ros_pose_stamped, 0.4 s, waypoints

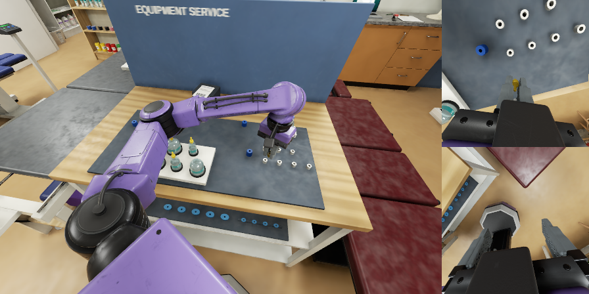R 400 -301 212, 0 0 -100, -8 -100 0, 94. L 512 180 113, 2 0 -100, 3 -100 0, 12. Base. Head 41 48. Camera 110 51 568, 51 44 -74, 65 -76 0
right_pose: {position: {x: 0.4005, y: -0.3007, z: 0.2116}, orientation: {x: 0.999, y: -0.038, z: -0.001, w: 0.001}}
right_gripper: {position: 0.0940}
left_pose: {position: {x: 0.5116, y: 0.1796, z: 0.1131}, orientation: {x: 1.000, y: 0.016, z: 0.011, w: 0.000}}
left_gripper: {position: 0.0123}
base: {forward: 0.0000, left: 0.0000, turn_left: 0.000}
head: {pan: 0.712, tilt: 0.833}

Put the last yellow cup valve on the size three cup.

right_pose: {position: {x: 0.4005, y: -0.3004, z: 0.2123}, orientation: {x: 0.999, y: -0.038, z: -0.001, w: 0.002}}
left_pose: {position: {x: 0.4020, y: 0.2899, z: 0.1361}, orientation: {x: 1.000, y: 0.020, z: 0.004, w: 0.000}}
left_gripper: {position: 0.0090}
base: {forward: 0.0000, left: -0.0001, turn_left: 0.000}
